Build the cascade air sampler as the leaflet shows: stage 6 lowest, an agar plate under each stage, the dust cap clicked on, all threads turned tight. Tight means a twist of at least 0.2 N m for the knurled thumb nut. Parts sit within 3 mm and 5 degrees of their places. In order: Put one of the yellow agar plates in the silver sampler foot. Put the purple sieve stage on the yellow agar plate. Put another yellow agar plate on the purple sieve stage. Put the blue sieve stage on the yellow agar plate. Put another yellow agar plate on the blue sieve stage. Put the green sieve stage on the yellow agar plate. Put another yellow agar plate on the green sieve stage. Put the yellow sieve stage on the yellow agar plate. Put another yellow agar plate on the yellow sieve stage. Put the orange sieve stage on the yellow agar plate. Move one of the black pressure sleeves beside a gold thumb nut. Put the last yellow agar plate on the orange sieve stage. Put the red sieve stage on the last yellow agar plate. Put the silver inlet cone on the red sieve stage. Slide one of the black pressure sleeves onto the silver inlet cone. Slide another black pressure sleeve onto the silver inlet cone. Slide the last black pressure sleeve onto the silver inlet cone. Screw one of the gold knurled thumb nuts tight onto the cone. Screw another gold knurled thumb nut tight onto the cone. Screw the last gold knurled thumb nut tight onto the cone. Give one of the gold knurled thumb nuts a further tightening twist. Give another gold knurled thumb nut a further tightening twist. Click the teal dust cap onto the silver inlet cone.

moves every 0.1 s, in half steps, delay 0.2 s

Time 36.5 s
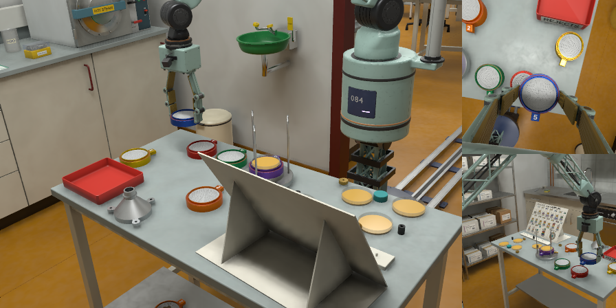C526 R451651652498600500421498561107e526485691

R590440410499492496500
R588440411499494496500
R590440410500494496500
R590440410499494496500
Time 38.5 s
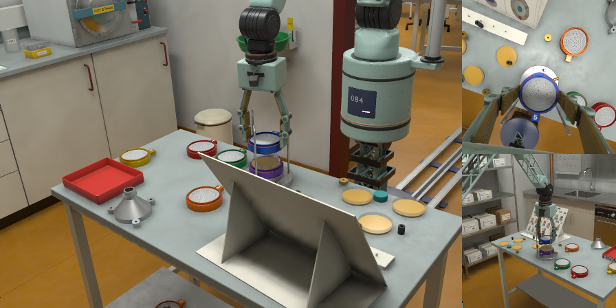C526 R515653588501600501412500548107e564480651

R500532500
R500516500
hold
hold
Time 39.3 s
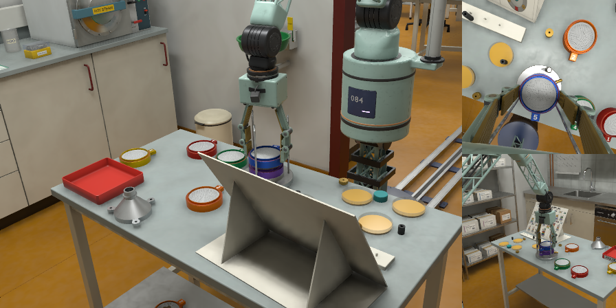C526 R515662588500600500412500548107e560486647

R501512502
R500510500
R500510500
hold
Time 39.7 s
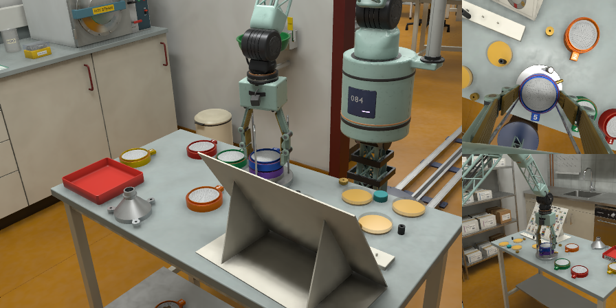C526 R515665588500600500412500548107e560487646

hold
hold
R500502500500502500515
hold
R500502500500500500500
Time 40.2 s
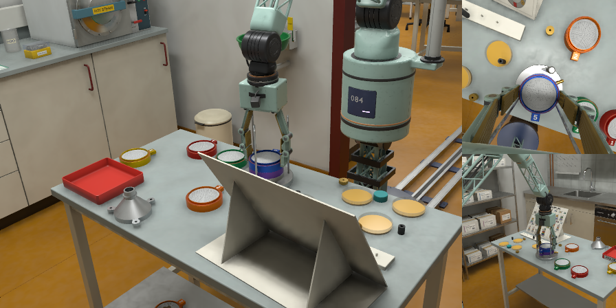C526 R515666588500600500412500548107e559488645

hold
hold
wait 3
R500480500
R500454500
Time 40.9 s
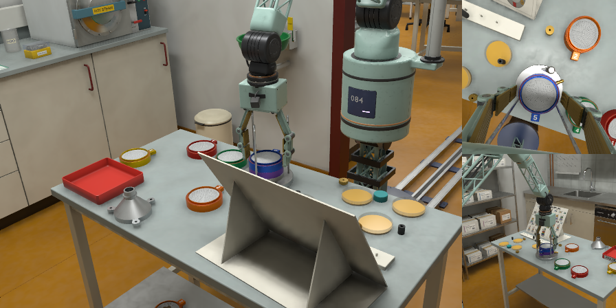C526 R515666588500600500412500548122e559488645

R500414500
R500388500
R500366500
R506364498502500499497
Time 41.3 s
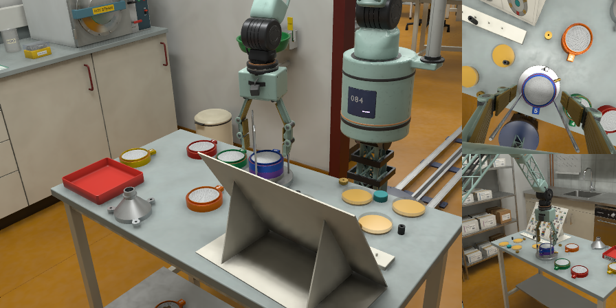C526 R514654588500600499412500548122e562483649

R533382481502506499500
R565408462502510499495
R599450445504514499500
R615484437504518499497
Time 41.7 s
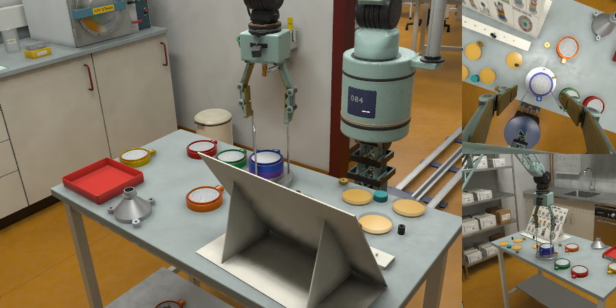C526 R519628586499600499414500550117e572469659

R624508433501520497500
R623518434499518498497
R616538439499520498500
R610562441499520496497
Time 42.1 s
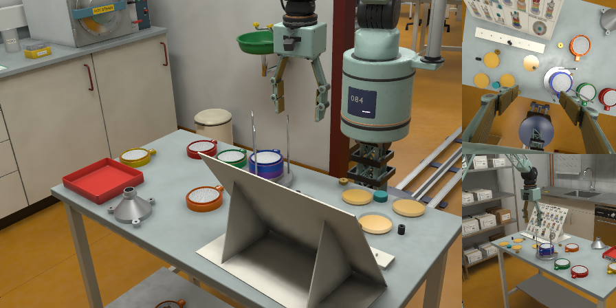C526 R542625574499600500421499561112e585466655

R596588448499520496500
R582602456499520496497
R572616460497520497500
R568616465497518497500
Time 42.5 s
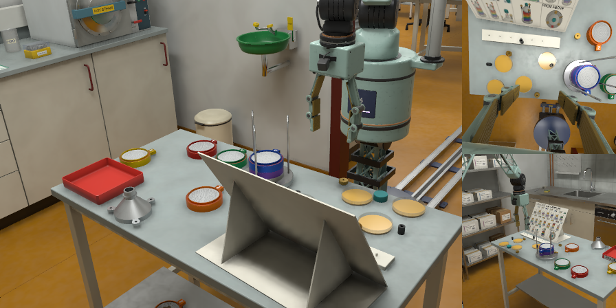C526 R561636564498600501429498570108e595471643

R556608472497514497500
R539596479497510497500
R521570488496506500500
R509546495496502500500
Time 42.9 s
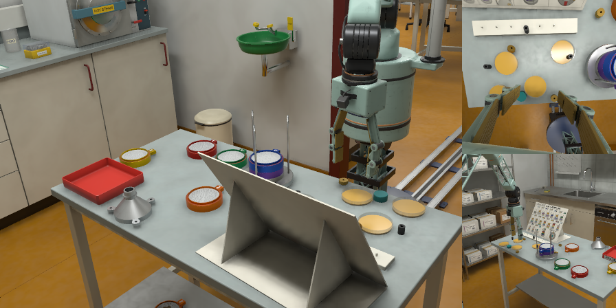C526 R575661556499600502439498579105e599484628

R504520499
R498508501
hold
hold
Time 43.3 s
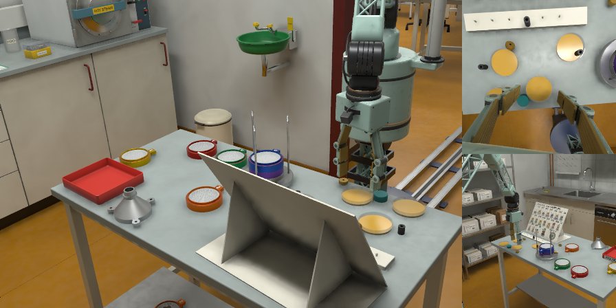C526 R577669554500600501441499581105e599491622

R500516500
R500530500
R500542500
R500538500
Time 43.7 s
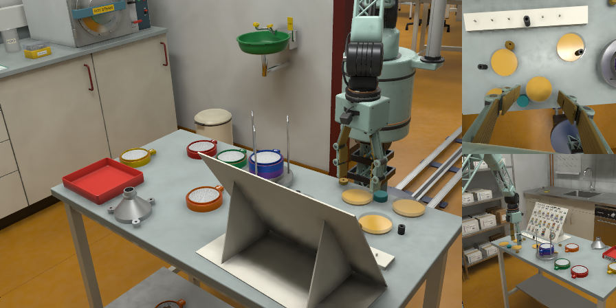C526 R577671555500600500441500581105e599491622

R500530500
R500524500500500500475
hold
hold
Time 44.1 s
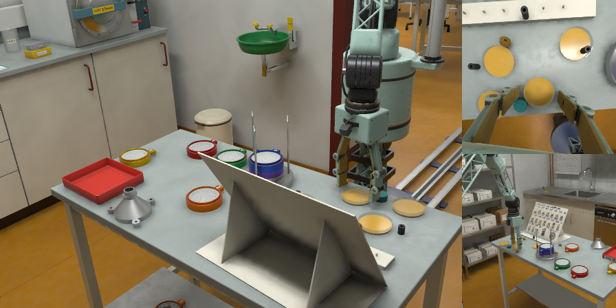C526 R577678555500600500441500581105e597496618

hold
hold
hold
R500500500
hold
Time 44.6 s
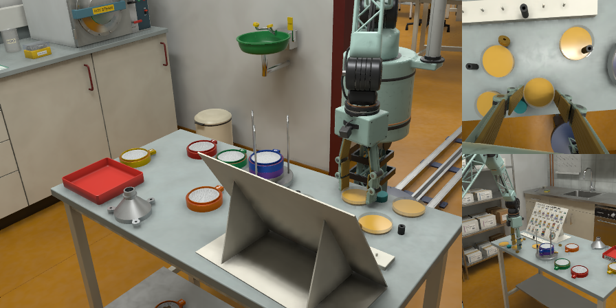C526 R577679555500600500441500581086e597497618

hold
R500484500
R500466500
R497444503
R489430506
R470412516502494499500
R448398526502486499500
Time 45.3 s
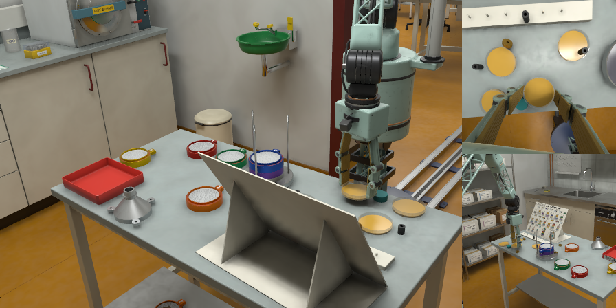C526 R577673555500600500441500581086e598493621

R434396534501484497500
R427396539502484499500
R427398539502482499500
R425398539503482501500
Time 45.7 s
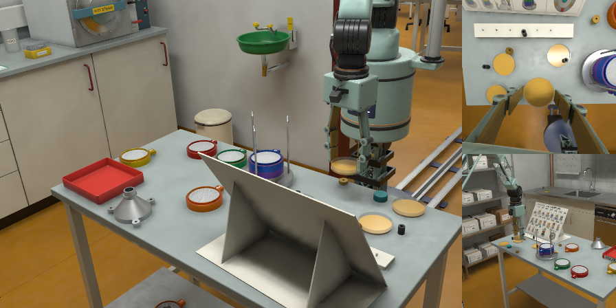C526 R568654559500600499435501576086e595480633

R421402541504482500500
R418406544504482500500
R411420547504482500500
R400434551503482501500
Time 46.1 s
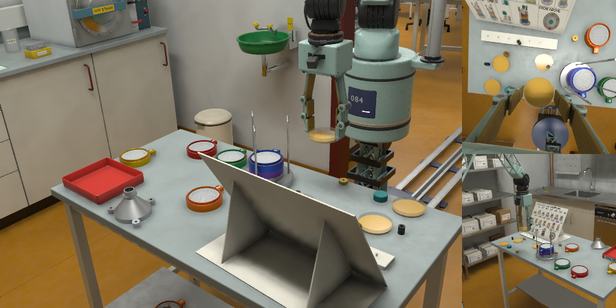C526 R553633568500600499426501567086e590469648

R391460557503482501500
R386484561503482501500
R393520556501484504500
R407556548501486504500
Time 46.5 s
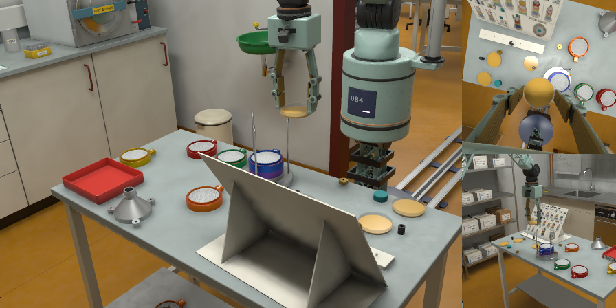C526 R534619578501600499418501557086e583464659

R441594531
R472618515
R495622504
R500610500
